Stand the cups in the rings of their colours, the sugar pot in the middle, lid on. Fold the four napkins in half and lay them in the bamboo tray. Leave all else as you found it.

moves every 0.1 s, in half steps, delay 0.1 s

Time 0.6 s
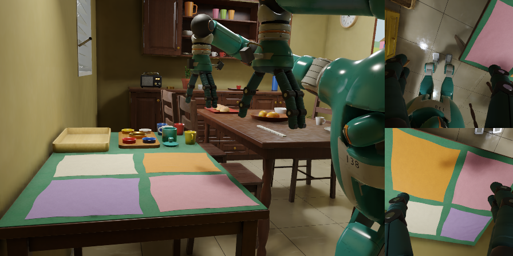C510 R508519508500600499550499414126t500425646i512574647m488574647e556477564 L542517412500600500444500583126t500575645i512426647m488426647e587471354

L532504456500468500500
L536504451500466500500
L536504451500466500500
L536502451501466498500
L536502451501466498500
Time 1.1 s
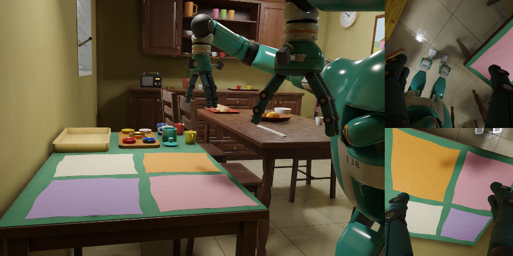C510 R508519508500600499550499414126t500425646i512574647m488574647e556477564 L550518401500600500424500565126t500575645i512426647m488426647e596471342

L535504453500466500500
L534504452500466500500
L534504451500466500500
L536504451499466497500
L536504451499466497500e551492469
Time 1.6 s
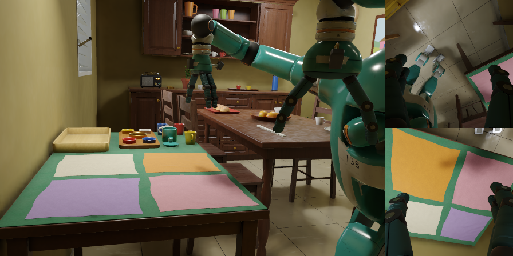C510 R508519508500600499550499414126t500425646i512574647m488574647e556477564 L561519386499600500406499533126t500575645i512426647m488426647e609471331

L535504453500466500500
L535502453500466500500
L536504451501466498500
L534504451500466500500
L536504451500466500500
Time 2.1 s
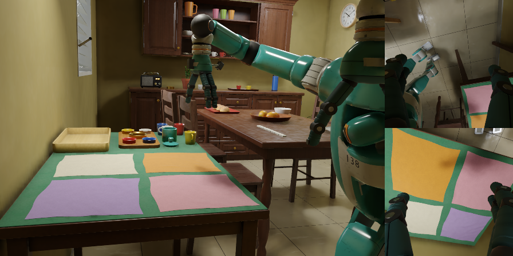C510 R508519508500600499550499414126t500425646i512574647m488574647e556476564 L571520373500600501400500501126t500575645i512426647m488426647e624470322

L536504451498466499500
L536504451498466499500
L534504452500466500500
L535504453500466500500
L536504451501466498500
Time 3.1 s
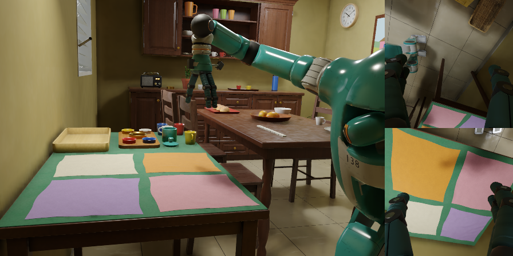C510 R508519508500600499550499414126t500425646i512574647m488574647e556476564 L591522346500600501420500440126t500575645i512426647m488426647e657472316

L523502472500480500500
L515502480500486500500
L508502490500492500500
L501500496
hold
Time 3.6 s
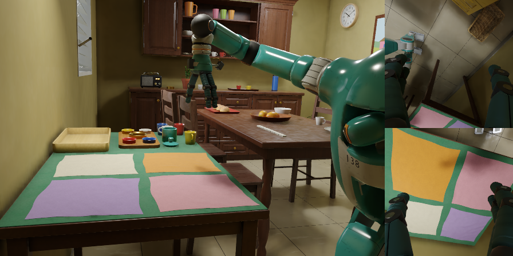C510 R508519508500600499550499414126t500425646i512574647m488574647e556476564 L595522341500600500430500429126t500575645i512426647m488426647e666472317

hold
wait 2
R500502500500502500500
hold
R502504501498504499500
R503504499498506499500e499510502
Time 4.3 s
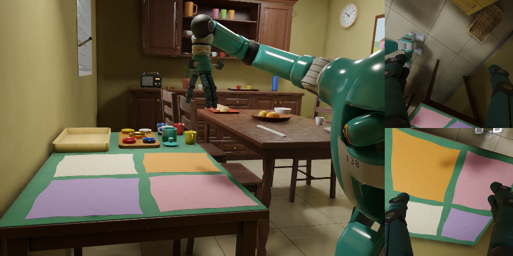C510 R508520508500600499549499413126t500425646i512574647m488574647e556476564 L595522340500600500430500429126t500575645i512426647m488426647e666472316

R503506499498506499500e497512501 Le499494502
R501506496498506499500e499514504
R501508496498508499500e497510501
R503510497498510499500e499510502
R504508495498510499500e501512504
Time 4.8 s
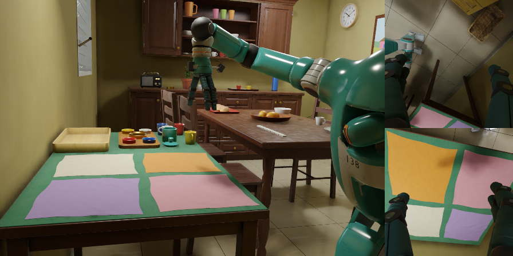C510 R509522507501600497543497410126t500425646i512574647m488574647e556479564 L595522341500600500430500429126t500575645i512426647m488426647e666472317

R505512493496512499500e499516504
R503514492496512499500e499516504
R503514491496512499500e494518500
R505514487494512498500e494520500
R503516484494514498500e494520500
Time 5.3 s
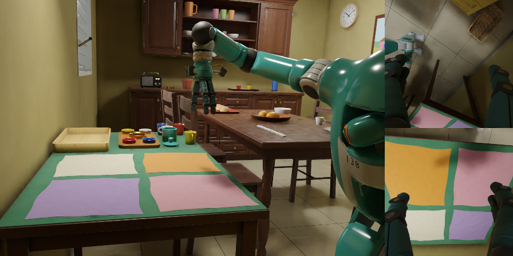C510 R510525505502600494534494406126t500425646i512574647m488574647e555483565 L595522341500600500430500429126t500575645i512426647m488426647e666472317

R504518482495514496500e490524499
R505516479495512496500e489520496
R504518476495512496500e487524495
R505520472495514496500e484526492
R507516468495512496500e484524492
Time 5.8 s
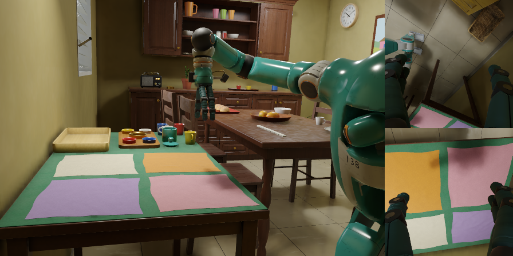C510 R511530499504599489520488403126t500425646i512574647m488574647e552489564 L595522340500600500430500429126t500575645i512426647m488426647e666472317

R507518467496512494500e482526492
R508516465496512494500e477524486
R509514461496510494500e477520486
R510514459496510494500e474520483
R511512455496510494500e475520481 Le500500500
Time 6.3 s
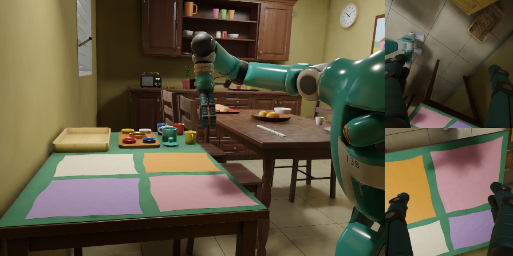C510 R514534489508599485509484402126t500425646i512574647m488574647e547495561 L595522341500600500430500429126t500575645i512426647m488426647e666472317

R512512453498508495500e474520478
R512508453499508496500e473510476
R515506452499508496500e471510473
R515502452499506497500e470510470
R516506455499504496500e472506471
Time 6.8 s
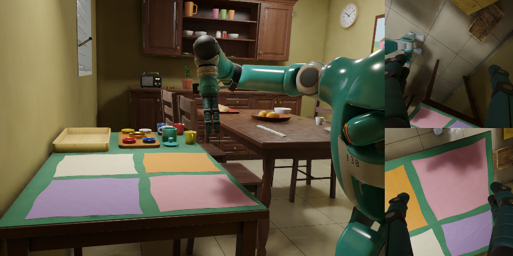C510 R517536477511598483500483401126t500425646i512574647m488574647e539499554 L595522340500600500430500429126t500575645i512426647m488426647e666471317

R518502455501506496500e471498467
R518496455503506499500e471494467
R519500458503504499500e473494467
R518496462504504499500e474490465
R516494465504504501500e478484471
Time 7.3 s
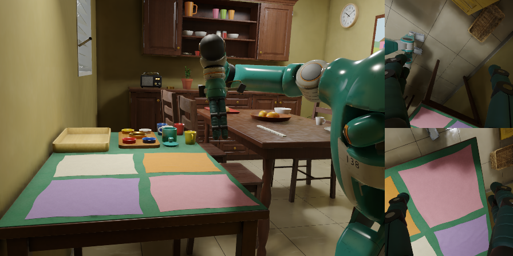C510 R522537465512598485495486401126t500425646i512574647m488574647e531499545 L595522340500600500430500429126t500575645i512426647m488426647e666472317

R518496468504504501500e480484472
R519496471506504502500e480482467
R516492472505504504500e481480468
R515494476505504504500e485478471
R514494479507504505500e486476474
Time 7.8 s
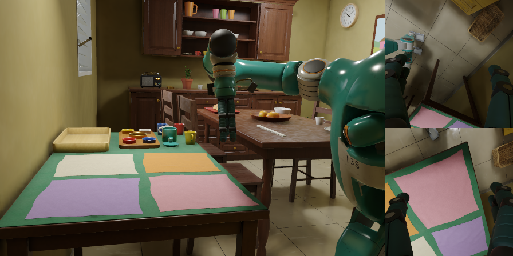C510 R527535457510599490491491401126t500425646i512574647m488574647e526494536 L595522340500600500430500429126t500575645i512426647m488426647e666472317

R514494484507504505500e489474477
R512494485505504504500e491478478
R511494487505504504500e492478480
R510494491505504504500e494478481
R507494492504504506500e495480483
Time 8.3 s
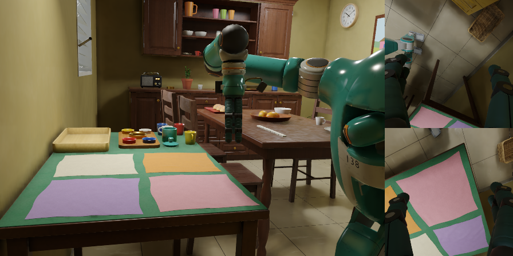C510 R530534453505600496488496401126t500425646i512574647m488574647e522488530 L595522341500600500430500429126t500575645i512426647m488426647e666471317

R507496492502504505500e497480484
R506496494503504503500e497484490
R503496497503504503500e498486489
R503496497503502503500e498488489
R503496497503502503500e497490490
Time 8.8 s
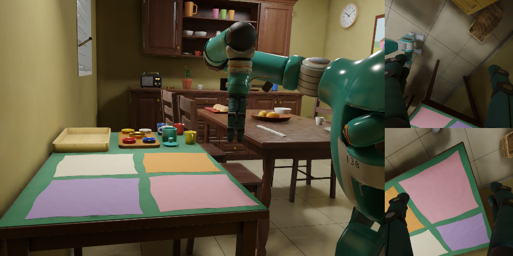C510 R532533452501600499484499401126t500425646i512574647m488574647e522483526 L595522341500600500430500429126t500575645i512426647m488426647e666472317

Re499492496
hold
hold
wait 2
B500500499
B500500492
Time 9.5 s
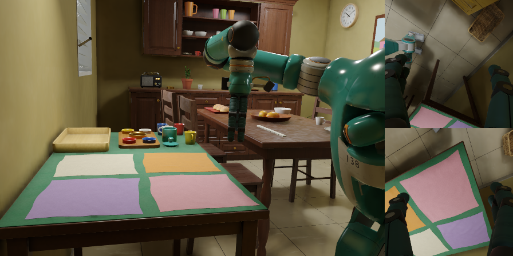C510 R532532451500600500484500401126t500425646i512574647m488574647e521481525 L595522341500600500430500429126t500575645i512426647m488426647e666471317

B500500479
L500500500 B500500464
B500500451
B500500442
B500500434
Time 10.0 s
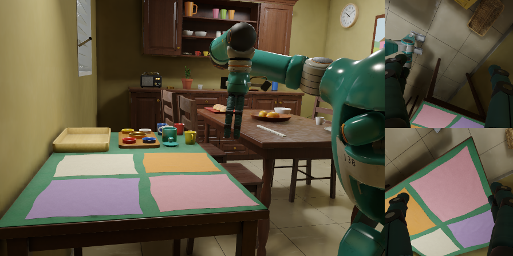C510 R532532460500600500476500403126t500425646i512574647m488574647e529481536 L586522344500600500424500435126t500575645i512426647m488426647e652471315

B500500429
B500500427
B500500428
B500500432
B500500439
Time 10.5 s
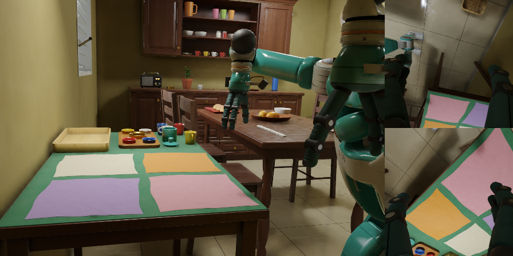C510 R538532491500600500449500414126t500425646i512574647m488574647e555481563 L557522365500600500409500459126t500575645i512426647m488426647e615471317

B500500449
B500500461
B500500474
B500500488
B500499498
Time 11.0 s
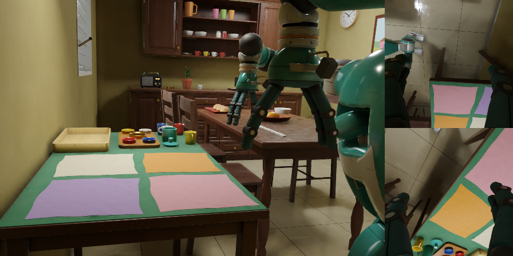C510 R547532509500600500435500424126t500425646i512574647m488574647e575481577 L543522381500600500403500475126t500575645i512426647m488426647e591471324

B501497501
B503494500
B504491500
B505489500
B506486500
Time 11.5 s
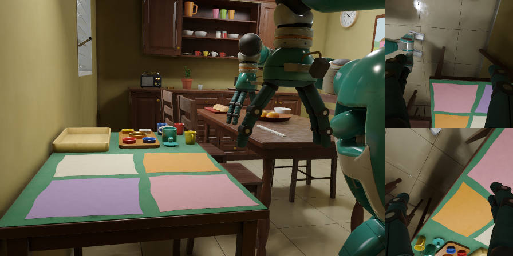C510 R546532511500600500435500424126t500425646i512574647m488574647e575481579 L542522384500600500403500476126t500575645i512426647m488426647e590471327

B507484500
B508482500
B510479499
R500500500 B511477499
B511475500
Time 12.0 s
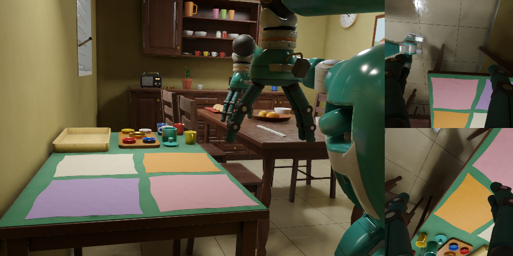C510 R542532520500600500435500424126t500425646i512574647m488574647e571481589 L538522393500600500403500476126t500575645i512426647m488426647e586471336

B512473500
B513470500
B514469500
B515467500
B515466500
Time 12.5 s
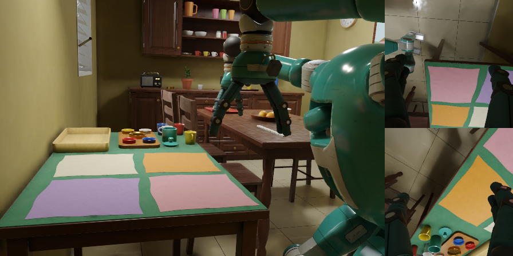C510 R535532536500600500435500424126t500425646i512574647m488574647e564481604 L531522409500600500403500476126t500575645i512426647m488426647e579471352

B515465500
B516464500
B517463500
B517462500
B517461500
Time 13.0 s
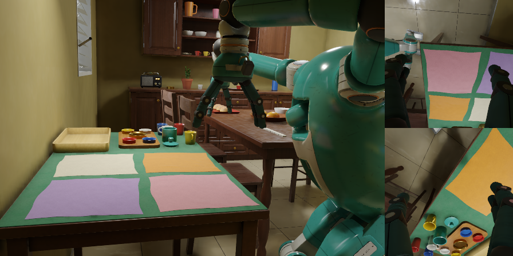C510 R527532556500600500435500424126t500425646i512574647m488574647e556481624 L523522428500600500403500476126t500575645i512426647m488426647e571471371

B518460500
B518460500
B518460500
B518460499
B517461499
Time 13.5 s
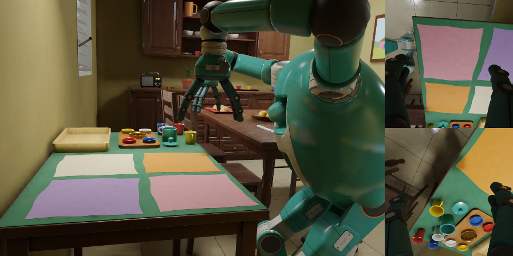C510 R518532578500600500435500424126t500425646i512574647m488574647e547481646 L513522450500600500403500476126t500575645i512426647m488426647e562471393

B517461500
B517462500
B517462500
B516463500
B516464500
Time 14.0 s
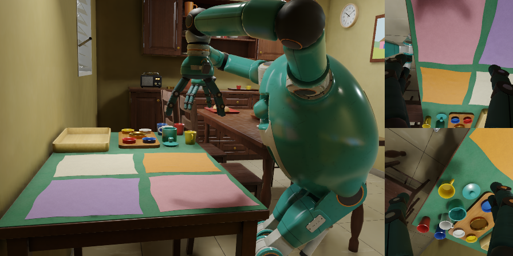C510 R509532599500600500434500425126t500425646i512574647m488574647e538481667 L504522472500600500403500476126t500575645i512426647m488426647e552471415

B516466500
B515467500
B514469500
B513470500
B512472500
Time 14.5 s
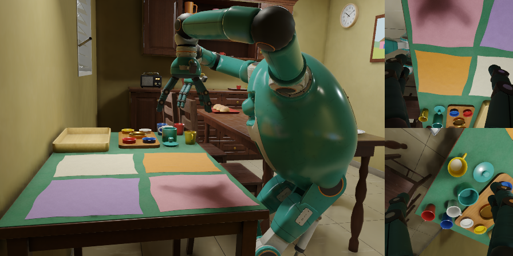C510 R501532618500600500434500425126t500425646i512574647m488574647e530481686 L496522491500600500403500476126t500575645i512426647m488426647e544471433

B512474500
B511476500
B510478500
B508481500
B507483500
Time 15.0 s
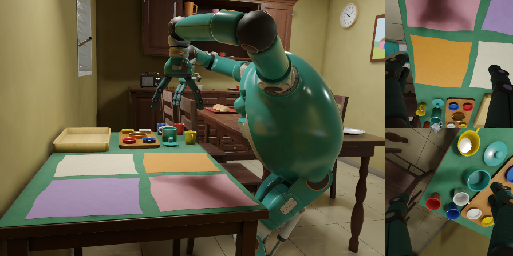C510 R495532632500600500434500425126t500425646i512574647m488574647e524481700 L490522505500600500403500476126t500575645i512426647m488426647e538471448

B506485500
B506488500
B505491499
B503493499
B502496500
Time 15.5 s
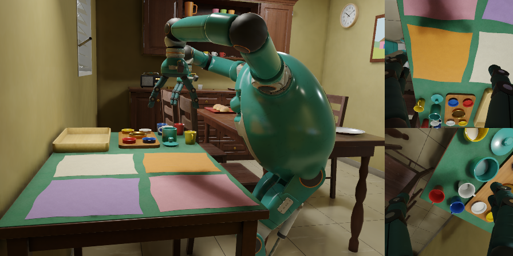C510 R492532640500600500434500425126t500425646i512574647m488574647e521481708 L487522513500600500403500476126t500575645i512426647m488426647e535471455

hold
hold
hold
hold
hold
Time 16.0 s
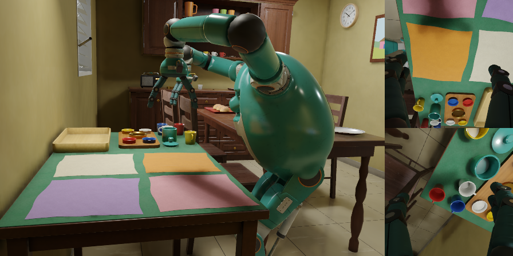C510 R491532641500600500434500425126t500425646i512574647m488574647e520481709 L487522513500600500403500476126t500575645i512426647m488426647e535471456

hold
hold
R499502502t500504500i500496500m500496500
R498504506t500512500i500488500m500488500
R499508510
R497512514t500510499i500490499m500490499
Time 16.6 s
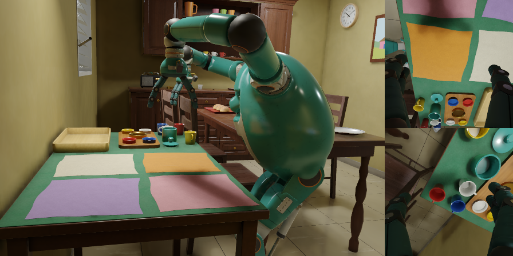C510 R491533641500600500434500425120t500430646i512568647m488568647e521481709 L487522513500600500403500476126t500575645i512426647m488426647e535471456

R496516518t500507500i500489500m500489500
R497518522t500506500i500489500m500489500
R497518522t500506500i500488500m500488500
R495518521t500506500i500491500m500491500
R495516521t500507500i500495500m500495500
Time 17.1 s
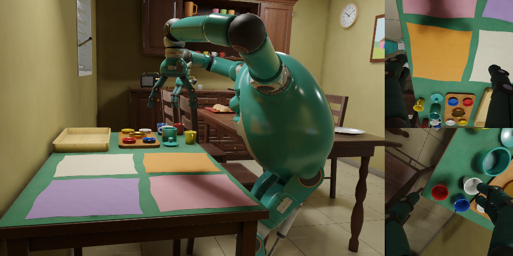C510 R490537646500600500434500425090t500444646i512550647m488550647e525483712 L487522513500600500403500476126t500575645i512426647m488426647e535471456

R497518522t500508500i500497500m500497500
R495518521t500499500i500498500m500498500
R495518521t500507500i500490499m500490499
R495516521t500503500i500499500m500499500
R495518521t500505500i500498500m500498500
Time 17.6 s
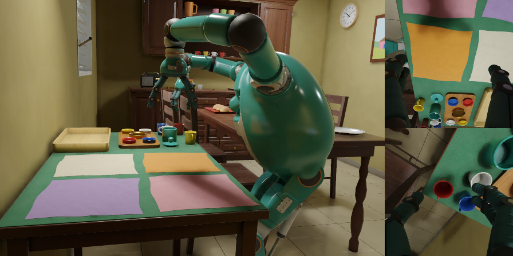C510 R489542652500600500434500425075t500450646i512543647m488543647e529483715 L487522513500600500403500476126t500575645i512426647m488426647e535471456

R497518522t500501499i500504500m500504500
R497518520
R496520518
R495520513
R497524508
